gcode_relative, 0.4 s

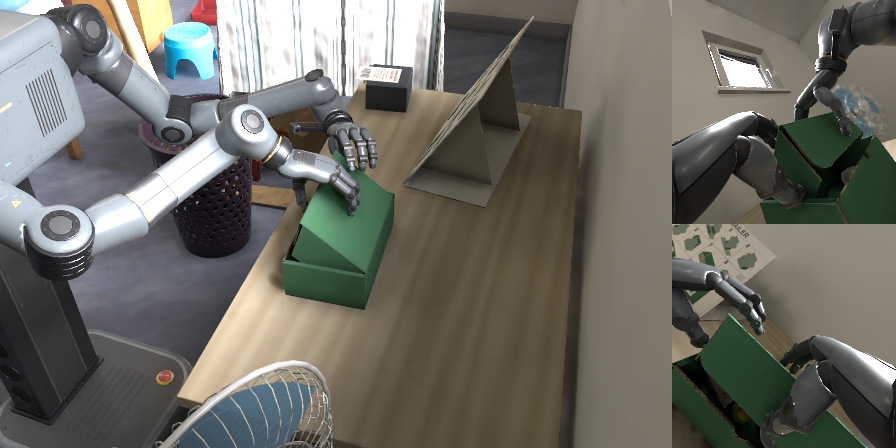R 627 154 140, 20 6 -98, 94 29 20, 72, tips 17 3 123, 28 91 125, 6 91 125, -17 91 121. L 627 270 130, 44 -72 -55, -43 36 -82, 69, tips 18 -8 125, 28 -94 125, 6 -94 125, -17 -94 121. Base. Camera 1008 -765 926, -28 71 -64, 93 36 -2

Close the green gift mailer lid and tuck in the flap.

T1 G91 G1 X-7.5 Y-0.7 Z-15.6 A0.6 B-2.5 C-0.2 S57.8
T2 G91 G1 X0.5 Y0.0 Z0.1 A0.0 B0.0 C0.0 S91.7
T2 M100 (thumb) 1.5 -7.2 1.7
